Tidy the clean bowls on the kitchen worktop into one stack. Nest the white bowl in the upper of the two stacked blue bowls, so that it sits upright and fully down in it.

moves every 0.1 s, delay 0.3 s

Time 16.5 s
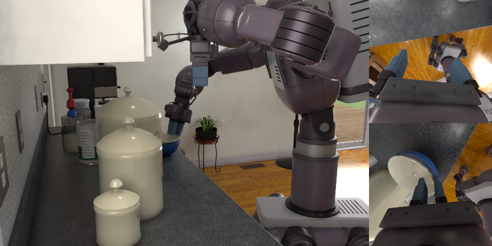C513 R487594601474593475571536561018e524532694 L509531500500600499505501600094e554501428

R507463506500500500535
R506460506
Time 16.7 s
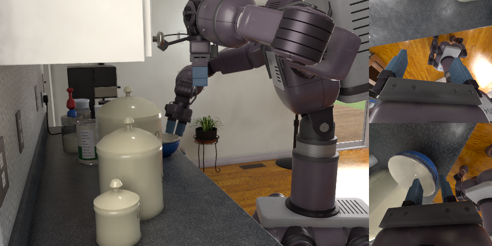C513 R487593602474593475571536561043e524531694 L509531500500600499505501600094e554501428

R504465504500500500513
R501474502
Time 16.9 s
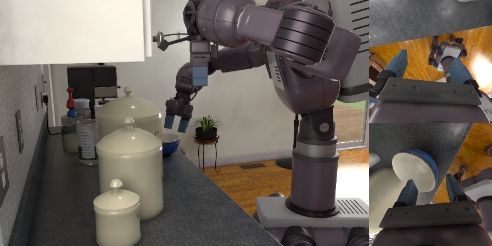C513 R488587603474593474571536561067e525528696 L509531500500600499505501600094e554501428

R500486500
hold
